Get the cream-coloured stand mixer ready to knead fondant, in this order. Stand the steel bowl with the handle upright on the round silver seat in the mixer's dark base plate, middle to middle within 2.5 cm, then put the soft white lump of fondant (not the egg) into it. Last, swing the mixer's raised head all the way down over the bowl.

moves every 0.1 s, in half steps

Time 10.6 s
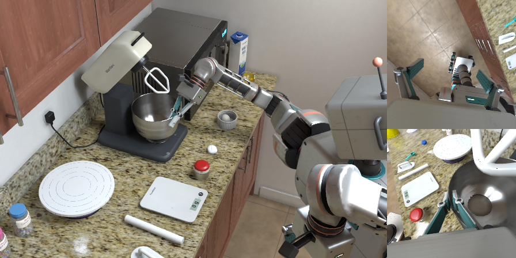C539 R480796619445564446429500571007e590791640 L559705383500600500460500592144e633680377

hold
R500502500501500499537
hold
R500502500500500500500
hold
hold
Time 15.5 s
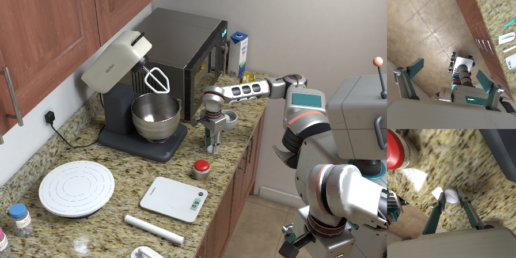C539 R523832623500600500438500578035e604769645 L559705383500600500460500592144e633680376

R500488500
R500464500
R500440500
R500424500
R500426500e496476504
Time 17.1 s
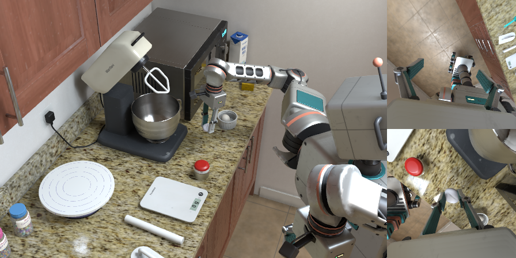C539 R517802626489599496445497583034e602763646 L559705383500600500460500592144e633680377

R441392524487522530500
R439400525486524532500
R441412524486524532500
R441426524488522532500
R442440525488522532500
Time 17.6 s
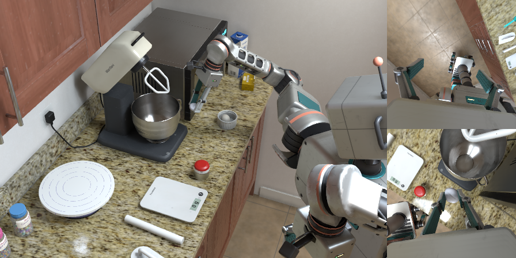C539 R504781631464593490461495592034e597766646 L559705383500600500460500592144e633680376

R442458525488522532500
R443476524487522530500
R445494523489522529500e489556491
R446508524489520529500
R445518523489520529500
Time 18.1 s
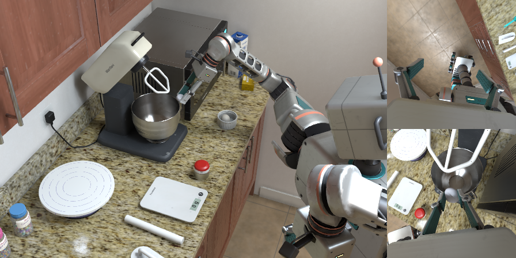C539 R492776636445583489476497597034e594776644 L559705383500600500460500592144e633680377

R442528522489518526500
R440544514493512519500
R440562508497502511500
R445572501501496501500e481526490
R452574500502492496500
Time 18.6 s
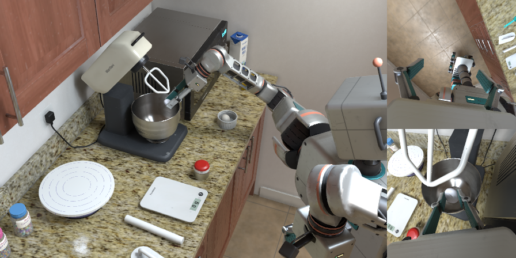C539 R478787640432573490485500599034e592786642 L559705383500600500460500592144e633680377

R459572499505490490500
R466570501505488488500
R472566501506488486500
R474562501508488485500
R480556502508490485500e470484503
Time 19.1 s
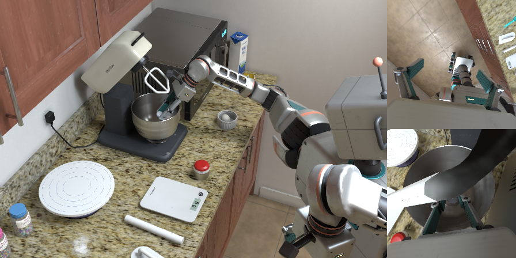C539 R470802640440579487476498597034e586784642 L559705383500600500460500592144e633680377

R484546501508492488500
R490528501506494492500
hold
hold
R500500500
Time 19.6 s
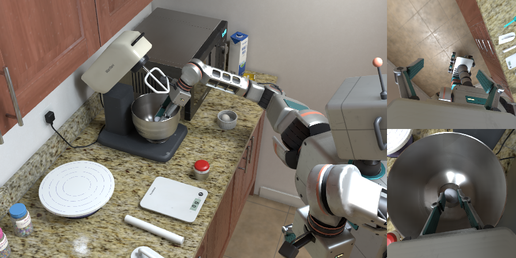C539 R468808640446583488471496596034e582781642 L559705383500600500460500592144e633680377

hold
R500500500500500500511
hold
hold
hold
R500496500499502501500
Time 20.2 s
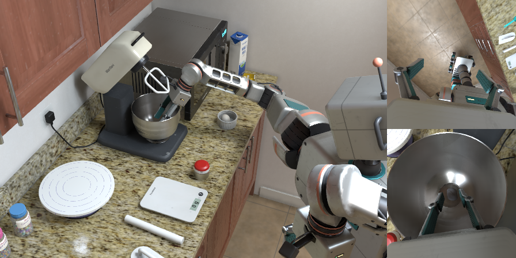C539 R468808640446583488471495596046e582781642 L559705383500600500460500592144e633680377

R507478499495506507500
R516456499492508512500
R526438499491512516500
R533426497492514518500e533524495
R538418498492514518500e533522495
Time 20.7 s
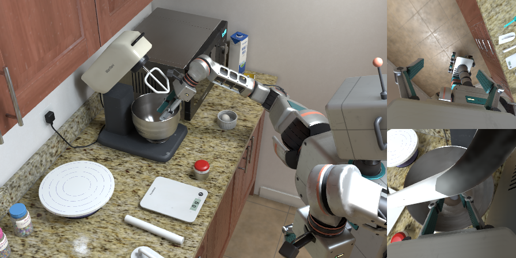C539 R472798640438577488479498598046e588785642 L559705383500600500460500592144e633680377

R547412498495514515500e531516496
R560406497497512511500e530502500
R570400494504508507497e531488504
R579400483512500505500e534476507
R585404472522494504500e535468509
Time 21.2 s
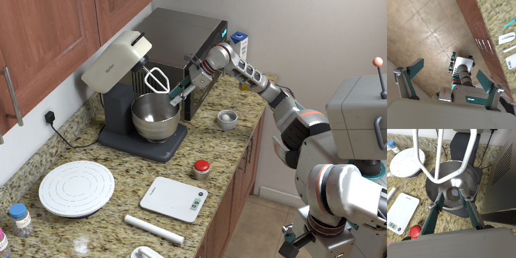C539 R485777639430571493486496599042e595785642 L559705383500600500460500592144e633680377

R588408461530490503500e536462510
R590410457534486502500e533458510
R589410455535486500500
R584410456535484500496
R576408459537484502500
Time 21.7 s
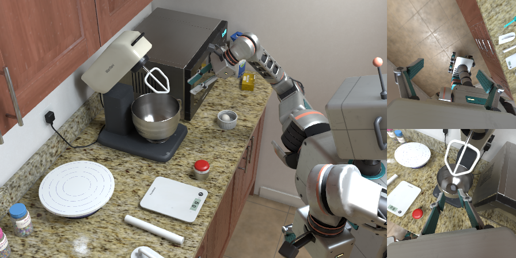C539 R505757630429570505479471593039e603776644 L559705383500600500460500592144e633680377

R563406462540482502500
R538406471542482502500
R512410481542482502500e482424510
R486414491542482502500e468428507
R466416501542482502497
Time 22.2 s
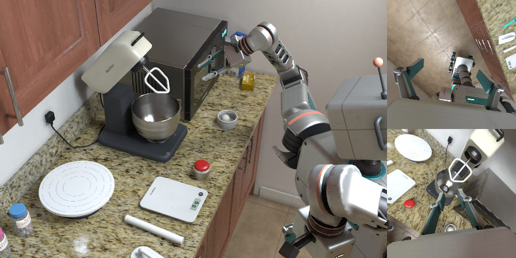C539 R513736624426565517468444576039e602759646 L559705383500600500460500592144e633680377

R446420508544482504500
R433422515542484505500
R418426520542484505500
R404428525544484507500
R394432528542484505500
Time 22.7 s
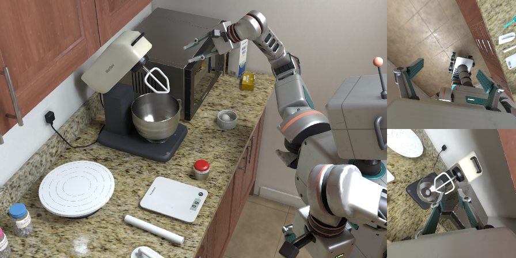C539 R498719627422556527461422549036e591745646 L559705383500600500460500592144e633680376

R388434531541484506500e441458488
R388440534539484505500e451458487
R395446533535486506500e461460487
R414458527529490506500
R434470519521492505500
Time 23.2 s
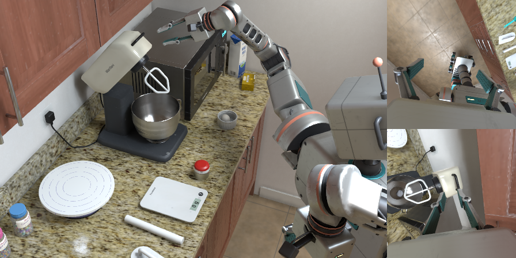C539 R475706634418546533459412522036e580736643 L559705383500600500460500592144e633680377

R461482511
hold
hold
hold
hold
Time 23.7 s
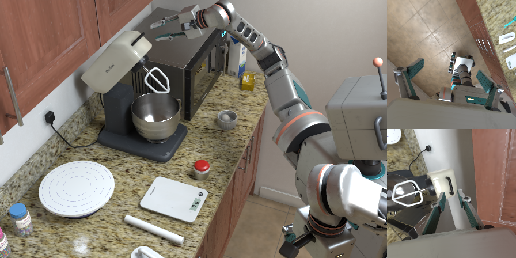C539 R470704635416543533460410516036e577735642 L559705383500600500460500592144e633680377

R481510506501500501497
R464518514500500500496
R449526519
R445528520
R445528520e475510496
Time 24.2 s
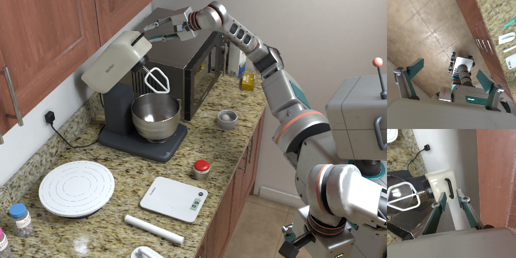C539 R462708638416543533460410516031e572738642 L559705383500600500460500592144e633680377

R448526520
R454524517
R462520515
R475512509
R490504504
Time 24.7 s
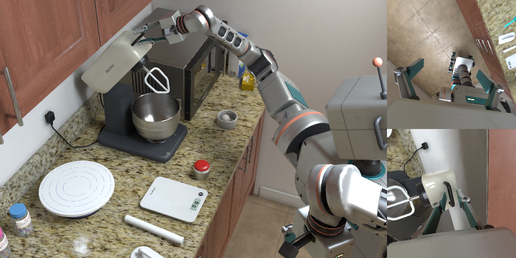C539 R453713642416543533460410516032e567740641 L559705383500600500460500592144e633680377

hold
hold
hold
R500500500500500500468
hold
hold
